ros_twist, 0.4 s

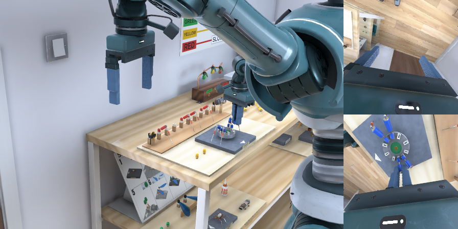R 352 -389 78, 0 -1 -100, 92 -39 0, 9. L 371 265 372, 0 0 -100, 0 100 0, 110. Base. Camera -93 944 647, 44 -82 -37, -87 -48 3

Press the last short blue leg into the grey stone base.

right_twist: {linear: {x: 0.000, y: 0.000, z: 0.003}, angular: {x: -0.01, y: 0.00, z: 0.00}}
right_gripper: {position: 0.024}
left_twist: {linear: {x: 0.000, y: 0.000, z: 0.000}, angular: {x: 0.00, y: 0.00, z: 0.00}}
left_gripper: {position: 0.110}
cmd_vel: {linear: {x: 0.000, y: 0.000}, angular: {z: 0.000}}
